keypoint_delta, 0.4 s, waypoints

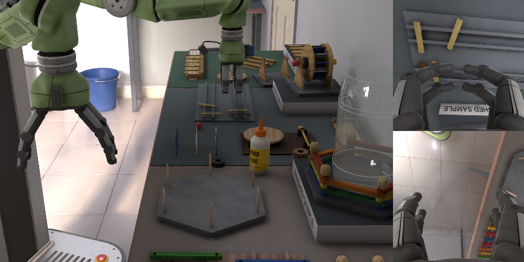R -223 374 792, 0 100 0, 99 0 11, 126, tips 18 -74 147, 18 74 147, -18 74 147, -18 -74 147. L 91 454 1363, 0 100 1, -1 -1 100, 13, tips 18 14 130, 18 -14 131, -18 -15 130, -18 15 131. Base. Camera 503, 0 39 92, 100 1 0

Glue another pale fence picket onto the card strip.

R500500500 L511531449501500502501500493t500499500i500500500m500500500r500500500 B499500500
